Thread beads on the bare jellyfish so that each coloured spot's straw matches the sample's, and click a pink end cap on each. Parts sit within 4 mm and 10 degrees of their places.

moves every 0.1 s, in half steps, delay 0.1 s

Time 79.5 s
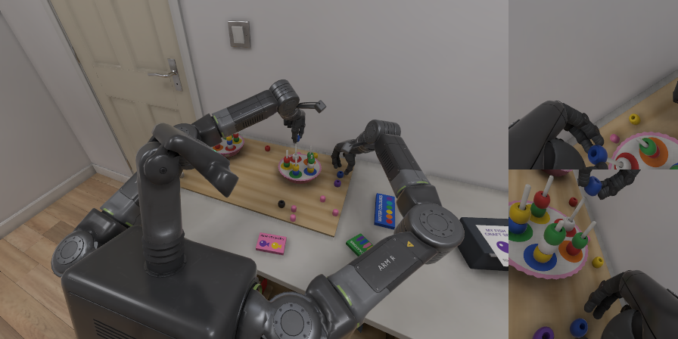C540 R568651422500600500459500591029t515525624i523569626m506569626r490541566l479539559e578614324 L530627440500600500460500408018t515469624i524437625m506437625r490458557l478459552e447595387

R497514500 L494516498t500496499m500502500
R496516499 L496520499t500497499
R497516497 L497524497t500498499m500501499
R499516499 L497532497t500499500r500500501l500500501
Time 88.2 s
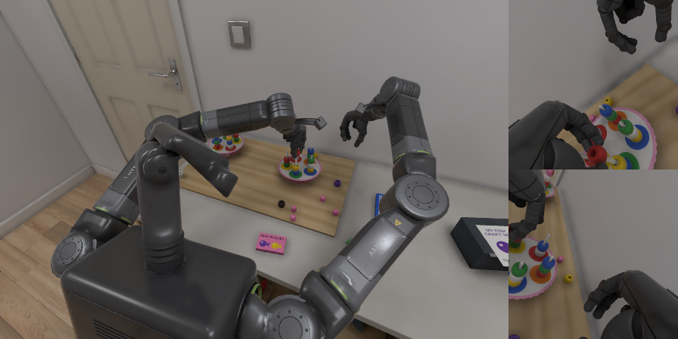C540 R573623425500600500459500591029t515525624i524569625m506569625r490540566l478539560e570600332 L527628418500600500456500410018t515469624i524437625m506436625r489457557l478458551e436591392

L497520497
L497522500t502494499
L499526499
L497528497
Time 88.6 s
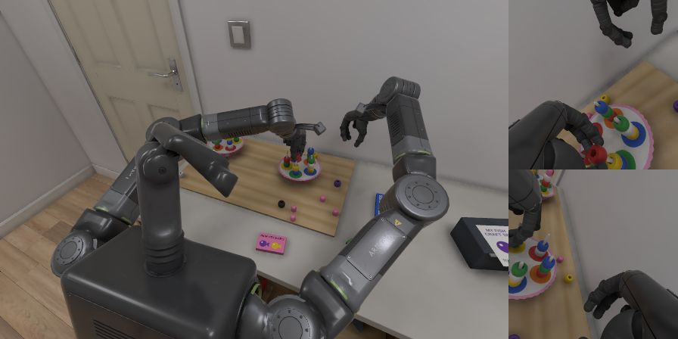C540 R573623425500600500459500591029t515525624i524569625m506569625r490540566l478539560e570600332 L527632418500600500455500411018t515469624i524437625m506437625r489457557l478458551e436594393

L497524497
L499514499t500494499i500503500m500501500r500501500
L499506499t500495499i500502500r500501501l501501501
Lt500496499r500501502l501501502
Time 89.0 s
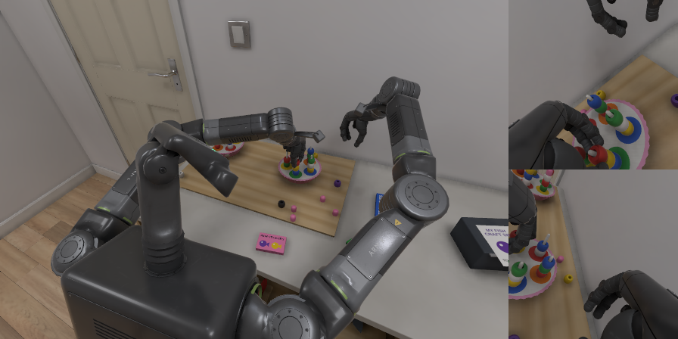C540 R573624425500600500459500591029t515525624i524569625m506569625r490540566l478539560e570600332 L527638418500600500455500411018t516470624i524437625m506437625r489457557l478458551e436596394

Lt500497499m500501500
Lt500498499i500501499r500501502l500501502
Lt500498500m500501500
Lt500499500i500501500m500500499r500500499l501500500
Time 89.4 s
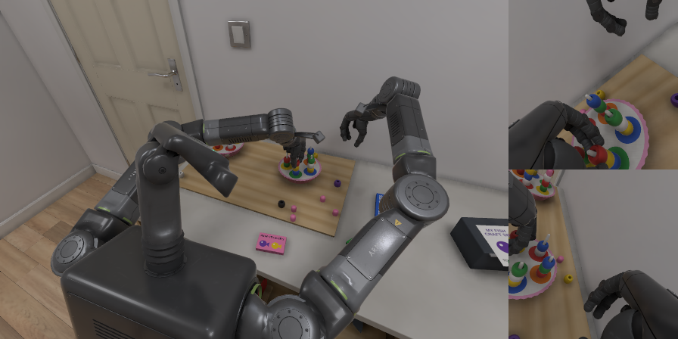C540 R573623425500600500459500591029t515525624i524569625m506569625r490540566l478539560e570600332 L527638418500600500455500411019t515470624i524437625m506436625r490459559l478460554e436597394

R494496500 L496500499t501500500i500500501m500499500l500499499
R488496511500502500500 Lt500501500i500499501m500498500
R476498524500506500500 L496496499t500502500i500498500m500498500e500494497
R461512541500512500500 L496474499t500503500i500497500m500497500
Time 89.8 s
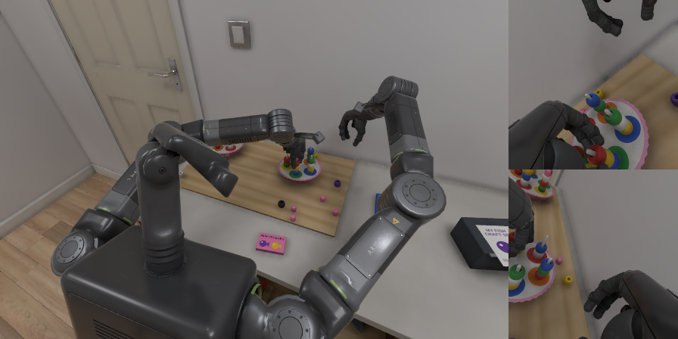C540 R572623427500600500460500592029t515525624i524569625m506569625r490540566l478539560e569600334 L527639418500600500455500411021t516471625i524436626m506435625r490458558l478459553e435597394

R452528554500516500500 L490452499501498499500t500504500i500494499m500496500r500500502l501500501
R446542561500518500500 L465446504501492499500i500496500l500500502
R446550561501518499500 L437450508500486500500l501502505
R448554558501516499500 L414464512499484499500r500500502
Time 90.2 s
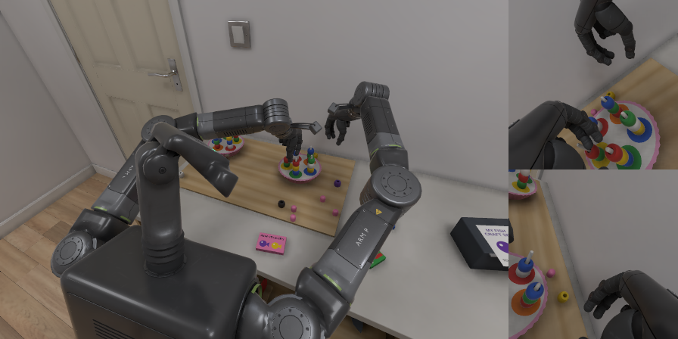C540 R562631439499600499471500596029t515525624i524569625m506569625r490540566l478539560e563602341 L522630419500600501459501409030t515475625i524431626m506431625r490458560l478459555e433592394

R454558552501516499500e459520544 L403480513499480499500e425484519
R460562545501514499500e463524536 L396494515499478501500r500500502l500500502e419488516
R471558533501510499500e468528530 L396502515500478503500r500500502e420498515
R483548519e477526520 L396508515500478500500r500500502e420504512
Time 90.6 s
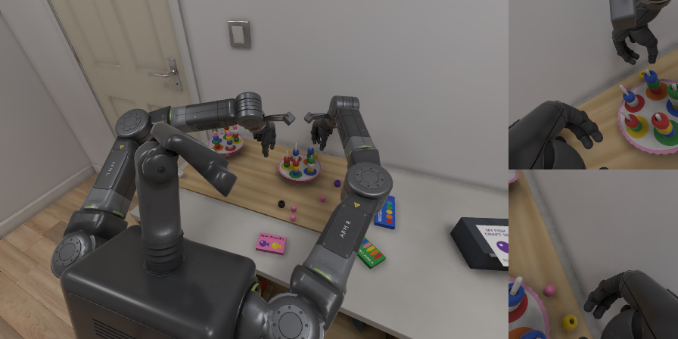C540 R552644450500600500482500598029t515525624i524569625m506569625r490540566l478539560e555606349 L501626422501600500473500404030t515475625i524430626m506431625r490459562l478461559e416588397

R491534508501502501500 L397510513500480500500r500500502
R494514500 L397512513499480501500
L399516515499478501500r500501501
R498496496 L399520515499478501500r500501501e422514498
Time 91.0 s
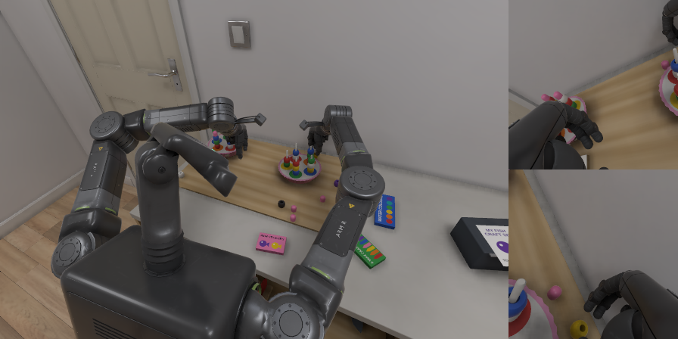C540 R551651453500600500484500599029t515525624i524569625m506569625r490540566l478539560e553610351 L478629426501600500489500401030t515475625i524430626m506431625r490459565l478461559e398590399

L400522513499480501500e424514492
L400522513500480500500e424518489
L402526515500480500500r500500501
L402528515499480501500
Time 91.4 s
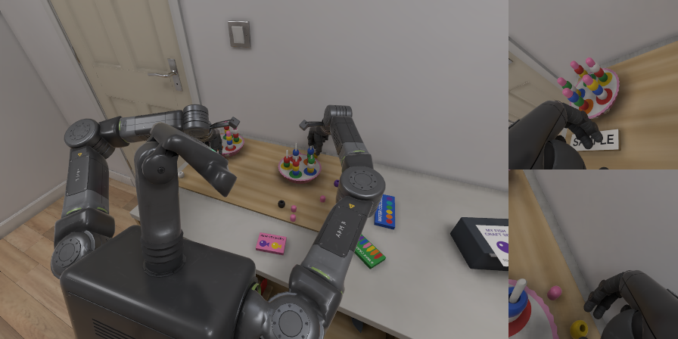C540 R551651453500600500483500599029t515525624i524569625m506569625r490540566l478539560e553610351 L456635429501600500505500400030t515475625i524430626m506431625r490460565l478461559e380593397

L403528513500478503500
L404530512501480501500e432524474
L407534511500480500500
L412536513499482501500
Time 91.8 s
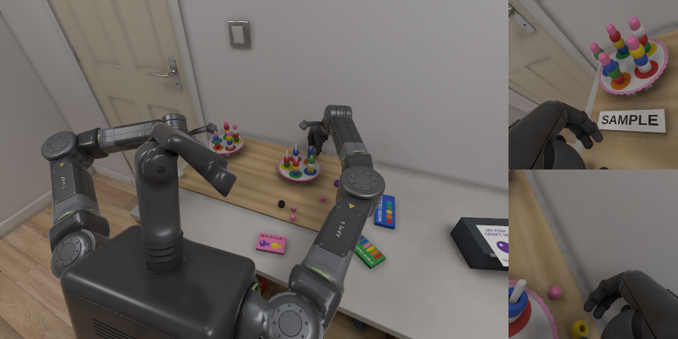C540 R551651453500600500483500599029t515525624i524569625m506569625r490540566l478539560e553610351 L434642432501600500520500402030t515475625i524430626m506431625r490460566l478461559e363599393

L424538510499484501500
L447534506500488500500
L470524503501494501500
L489512501
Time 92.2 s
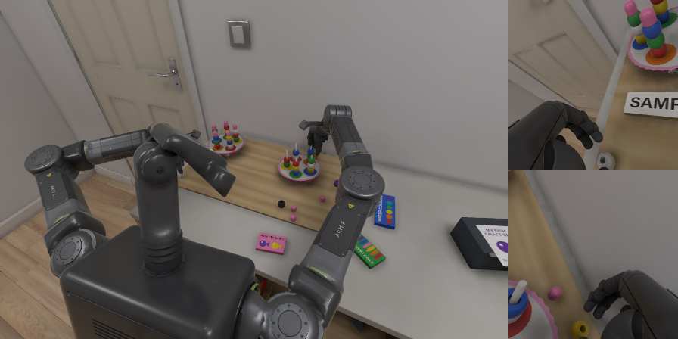C540 R550651453500600500483500599029t515525624i524569625m506569625r490540566l478539560e553610351 L420650435501600500530500405030t515475625i524430626m506431625r490460566l478461559e352606387

L499502499500498500500
hold
hold
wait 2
R502498494 L503496497
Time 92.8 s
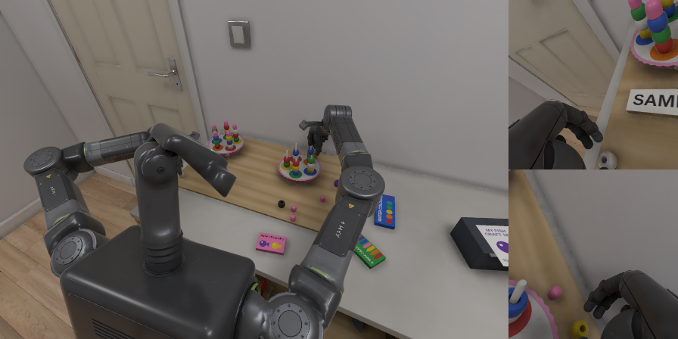C540 R551651453500600500483500599029t515525624i524569625m506569625r490540566l478539560e553610351 L419651435500600500532500405030t515475625i524430626m506431625r490460566l478461559e351607386

L504496496
hold
hold
hold
R500510497
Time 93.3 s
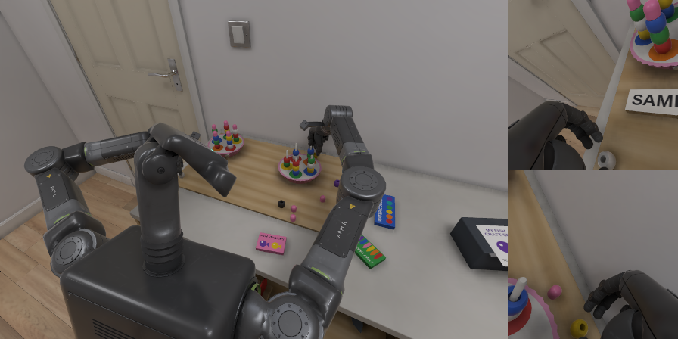C540 R551651452500600500483500599029t515525624i524569625m506569625r490540566l478539560e553610351 L419651435500600500532500405030t515475625i524430626m506431625r490460566l478461559e351607386

R500524497
R500528497
R501522496
R501512496
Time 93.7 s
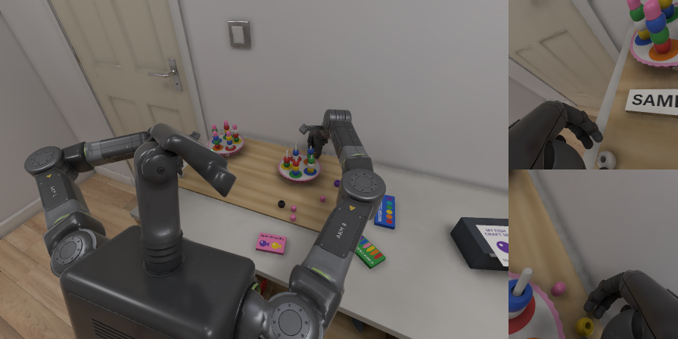C540 R551655452500600500483500599029t515525624i524569625m506569625r490540566l478539560e554613351 L419651435500600500531500405030t515475625i524430626m506431625r490460566l478461559e351607386

hold
hold
R500498497t500503500i499497500m500497500
R500500497t500505500i499495500m500495500
R500500497t500505500i500495500m500495500
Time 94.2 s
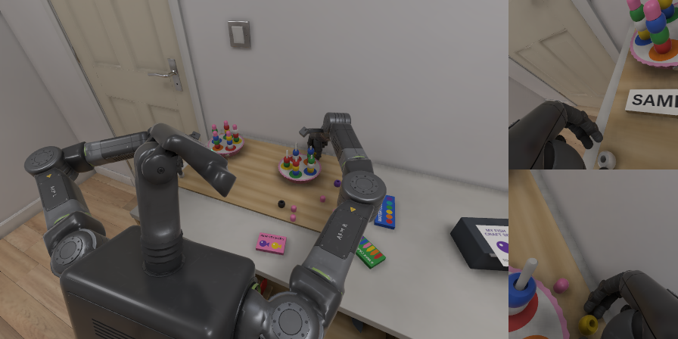C540 R551657452500600500483500599028t515525624i524569625m506568625r490540566l478539560e554614351 L419651435501600500531500405030t515475625i524430626m506431625r490460566l478461559e351606386

Rt501504499i500498499m500498499
Rt501512497i499494499m500494498r500500498l501501498
R500494497t501514496i499494498m500494497r500500497
R498474496t501516495i499492498m500492497r500500497l501501497
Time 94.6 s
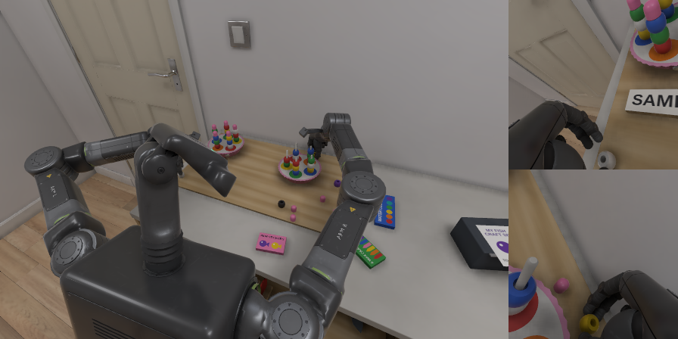C540 R551657452500600500483500599018t515531624i523564625m506564625r490540565l479539559e554614351 L419651435500600500532500405030t515475625i524430626m506431625r490460566l478461559e351607386

R495448493t501513496m500493498r500500497
R484424485t501511496i499494498m499494498r500500497l500500498
R470412479t501510497m499495498r500500497l500500498e498450493
R457410473t500508498i499496499r500500497l500500498
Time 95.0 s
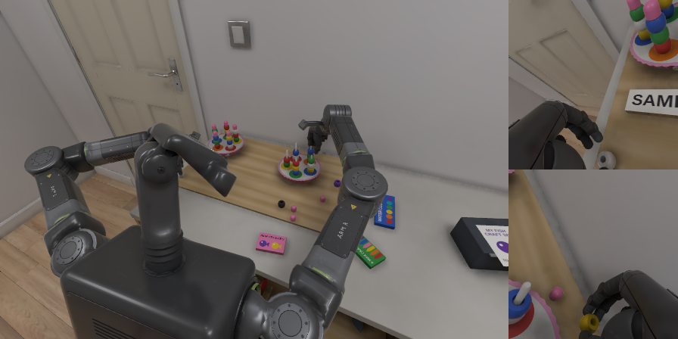C540 R549648451500600500483500599016t515532624i524563625m506563625r490540562l479540556e554609350 L419651435500600500531500405030t515475625i524430626m506431625r490460566l478461559e351607386

R445418465m500496499l500501498
R438438461499500499500t500508498r500501497l500501498
R437452460m500497499l500501498
R448474468t500506498i500497499l500501498
